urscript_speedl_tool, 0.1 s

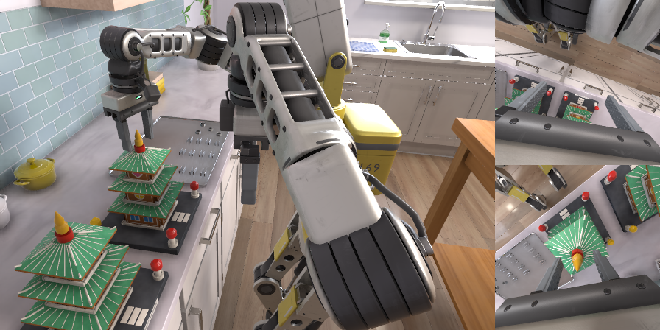R -236 358 636, 0 100 0, -48 0 -88, 57. L 13 283 410, 0 100 0, -2 0 -100, 110. Base. Camera 1516, 2 55 84, 100 -4 0

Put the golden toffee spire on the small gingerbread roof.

speedl(in_tool([0.000, 0.000, 0.000, 0.00, 0.00, 0.00]), a=5) # right
rq_move(93) # right
speedl(in_tool([0.000, 0.000, 0.000, 0.00, 0.00, 0.00]), a=5) # left
rq_move(0) # left
set_base([0.000, 0.000, 0.00])
